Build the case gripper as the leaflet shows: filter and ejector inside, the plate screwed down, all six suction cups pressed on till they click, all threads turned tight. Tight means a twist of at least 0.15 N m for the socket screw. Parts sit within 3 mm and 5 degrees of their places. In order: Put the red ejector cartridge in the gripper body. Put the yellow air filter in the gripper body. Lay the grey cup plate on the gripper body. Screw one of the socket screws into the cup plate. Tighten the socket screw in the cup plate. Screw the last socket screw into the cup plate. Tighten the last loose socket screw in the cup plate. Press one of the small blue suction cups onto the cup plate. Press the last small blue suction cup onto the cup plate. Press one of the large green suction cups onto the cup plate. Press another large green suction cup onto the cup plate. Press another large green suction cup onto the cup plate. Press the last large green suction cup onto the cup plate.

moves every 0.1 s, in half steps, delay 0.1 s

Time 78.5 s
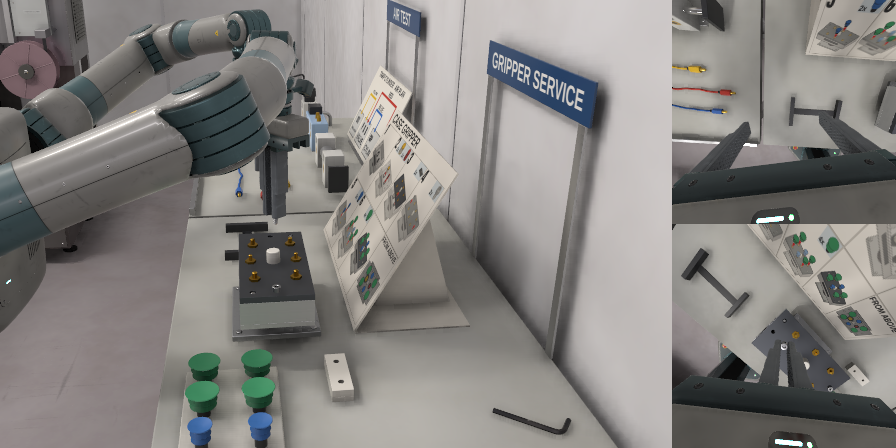C523 R473611526500600500571500430012e464550441 L455610601499600500534500406127e392561654

R489538518
R495520503
R496506499
hold
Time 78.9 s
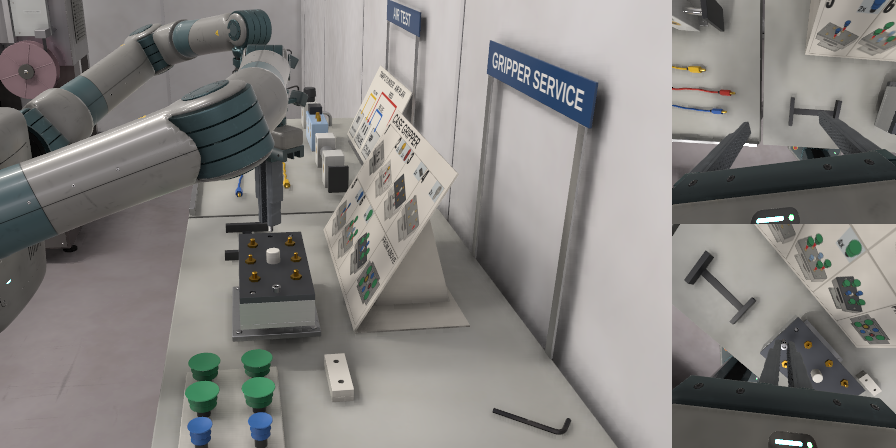C523 R470617532500600501572500430012e464553447 L455610601499600500534500406127e392561654

R496498499500498500500
hold
R499498498
hold
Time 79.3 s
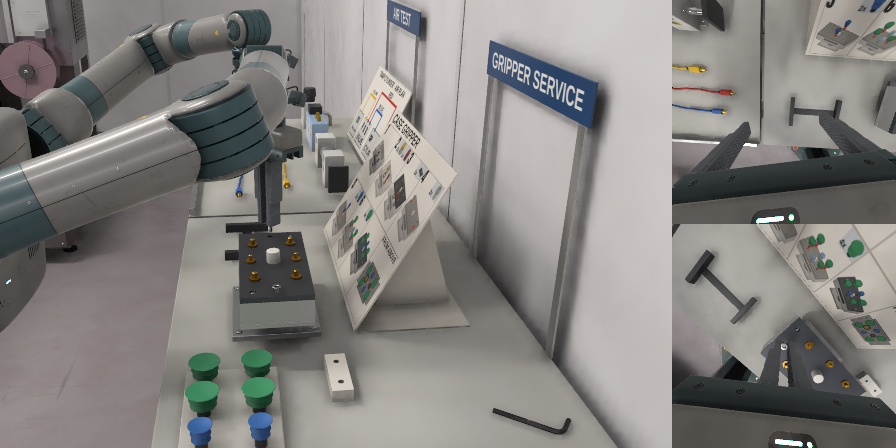C523 R470617532500600501572500431012e464553447 L455610601500600500534500406127e392561654

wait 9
R499502498
R500506498500502500500
R500510498
R500510500
R498510500
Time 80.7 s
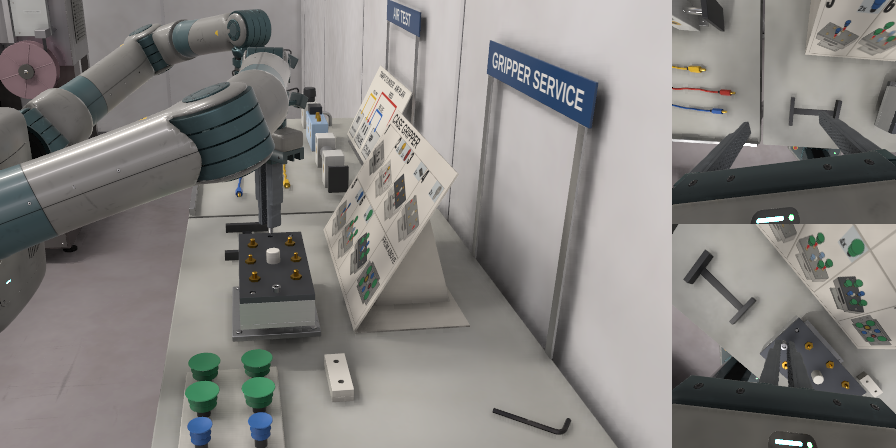C523 R470618532500600500572500430012e465554447 L455610601499600500534500406127e392561654

R496508499
R497508497
R499498498
hold
